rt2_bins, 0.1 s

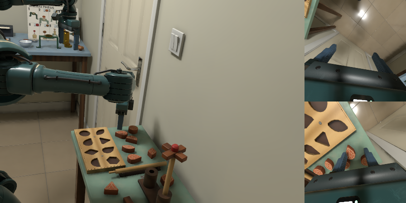R 514 -237 853, 0 0 -100, 74 67 0, 52. L 512 165 1093, 0 0 -100, 0 100 0, 110. Base. Camera -249 -979 1465, 72 56 -42, 66 -74 15

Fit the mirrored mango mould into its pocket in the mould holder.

0 127 123 128 128 128 127 135 128 128 128 128 128 128 0 128 128 128
